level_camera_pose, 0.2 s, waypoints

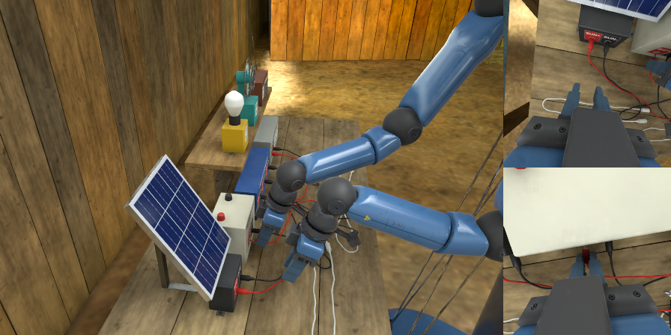R 26 720 818, -30 95 5, 17 0 99, 12. L 83 645 631, -35 94 6, 17 0 99, 28. Base. Camera 769, 0 51 86, 100 1 0
R507680455470595505517500599012 L521661408465594506517500599028 B500500500

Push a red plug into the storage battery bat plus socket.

R503680455470595505516500599000 L521661408466594506517500599028 B499500500
